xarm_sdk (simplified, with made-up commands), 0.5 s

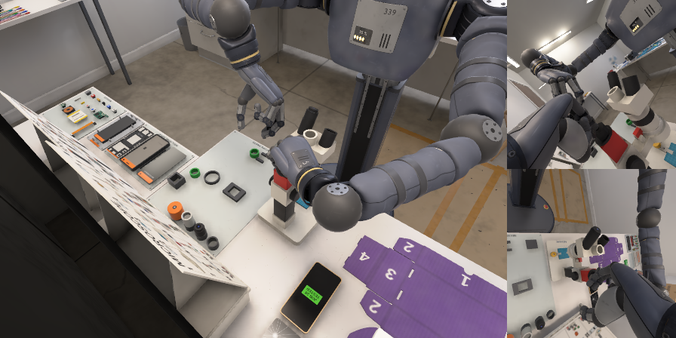R 551 -85 315, 45 -9 -89, -45 84 -31, 38, tips 15 20 124, 23 73 126, 7 73 126, -10 41 66, -21 39 60. L 557 5 264, -26 -51 -82, 50 65 -57, 0, tips 21 -44 80, 18 -48 124, 6 -44 74, -10 -40 66, -22 -39 60. Base. Camera 942 232 754, -50 -42 -75, -59 80 -5
right.set_servo_cartesian([550.5, -85.3, 314.8, -160.7, 19.5, -145.2])
right.set_gripper_position(336)
right.move_thumb(14.8, 20.2, 124.4)
right.move_index(23.3, 73.0, 125.9)
right.move_middle(6.5, 73.2, 125.8)
right.move_ring(-10.0, 40.5, 66.1)
right.move_little(-21.3, 38.6, 59.7)
left.set_servo_cartesian([556.8, 4.6, 264.3, -145.0, 5.0, 145.7])
left.set_gripper_position(0)
left.move_thumb(21.2, -43.9, 80.3)
left.move_index(17.6, -47.5, 124.5)
left.move_middle(5.9, -43.7, 74.3)
left.move_ring(-9.7, -40.2, 66.0)
left.move_little(-22.4, -38.9, 59.9)
base.move(0.0, 0.0, 0.0)

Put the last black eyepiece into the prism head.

right.set_servo_cartesian([657.6, -134.7, 265.5, -170.0, 18.1, -178.1])
right.move_thumb(15.4, 20.5, 124.4)
right.move_ring(-10.1, 40.7, 65.7)
right.move_little(-20.6, 38.7, 59.0)
left.set_servo_cartesian([557.0, 4.6, 265.0, -145.0, 5.0, 145.6])
left.move_thumb(21.7, -44.6, 81.1)
left.move_index(17.6, -47.5, 124.8)
left.move_middle(5.9, -43.4, 74.2)
left.move_ring(-9.8, -40.3, 66.2)
left.move_little(-22.2, -39.0, 60.5)
